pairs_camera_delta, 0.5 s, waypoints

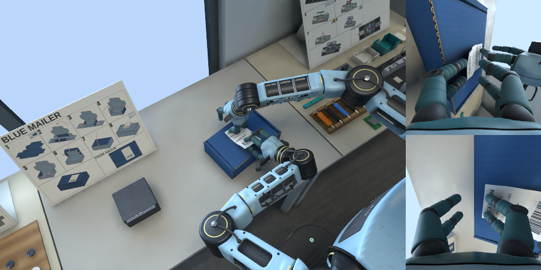R 99 -50 1051, -15 28 95, 62 77 -13, 40, tips 19 -28 131, 19 28 131, -19 27 131, -19 -28 131. L 171 21 991, -51 -28 81, -38 -77 -51, 18, tips 19 17 131, 19 -18 131, -19 -21 131, -19 17 131. Base. Camera 1752, -6 -52 -85

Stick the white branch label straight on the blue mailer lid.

R: position x=+1 y=+5 z=+8 rotation rx=+0.7 ry=+0.1 rz=+0.6 grip=+12 thumb thumb_x=+0 thumb_y=+0 thumb_z=+0 index index_x=+0 index_y=+11 index_z=+1 middle middle_x=+0 middle_y=+12 middle_z=+2 ring ring_x=+0 ring_y=+0 ring_z=+0 | L: position x=+22 y=+18 z=-17 rotation rx=-4.6 ry=+3.6 rz=-1.3 grip=-1 thumb thumb_x=+0 thumb_y=+1 thumb_z=+0 index index_x=+0 index_y=+1 index_z=+0 middle middle_x=+0 middle_y=+5 middle_z=-1 ring ring_x=+0 ring_y=+0 ring_z=+0 | base forward=+0 left=+0 turn_left=+0.0
